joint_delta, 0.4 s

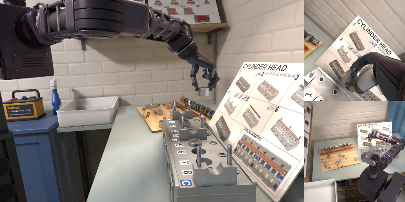R joints 108 101 -112 108 54 -67 61, 384 -522 197, 0 0 -100, 71 -71 0, 28, tips 13 18 104, 21 59 105, 6 59 105, -8 36 48, -18 35 43. Torso joints 718. Base. Camera -203 -811 294, 74 64 -21, 65 -76 -5

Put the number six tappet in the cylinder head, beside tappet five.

R528680547524532505316486t501515496i499493498m500491497r500499501l500500500 T503
